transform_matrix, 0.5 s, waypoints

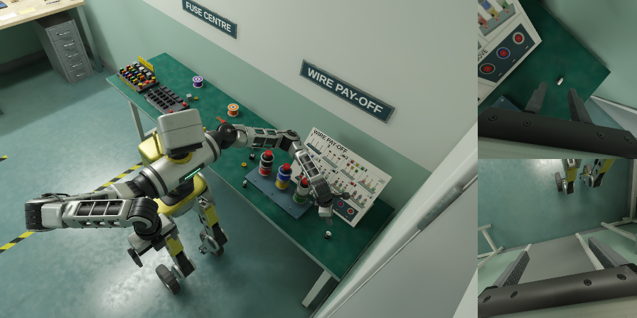R 296 -274 437, 0 0 -100, 0 100 0, 110. L 544 387 145, 35 21 -91, 51 -86 0, 40. Base. Camera 712 -396 1315, -44 47 -77, 70 72 4
right matrix: -1.000 0.002 0.001 0.296 0.002 1.000 0.000 -0.274 -0.001 0.000 -1.000 0.437; gripper: 0.110
left matrix: 0.784 0.515 0.347 0.544 0.470 -0.857 0.211 0.387 0.406 -0.003 -0.914 0.145; gripper: 0.040
base: 0.000 0.000 0.000

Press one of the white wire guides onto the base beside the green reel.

left matrix: 0.478 0.842 0.251 0.568 0.743 -0.540 0.396 0.382 0.469 -0.002 -0.883 0.079
